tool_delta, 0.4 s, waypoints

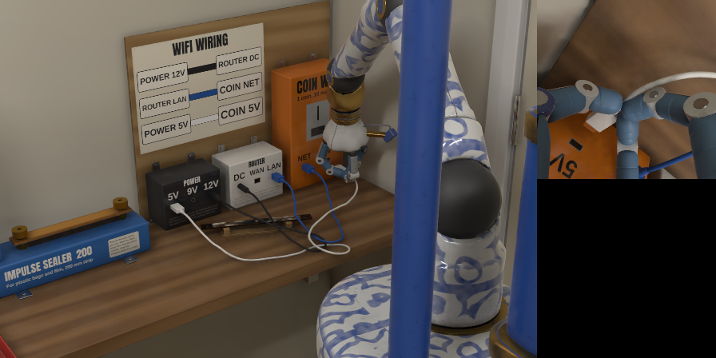R 146 755 1682, 4 97 25, -68 21 -70, 2, tips 0 -13 133, 2 3 132, -9 6 132. Base. Camera 790, -1 41 91, 100 2 0

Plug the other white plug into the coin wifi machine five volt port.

R486496493497496498498t500505497i496496497m504497497
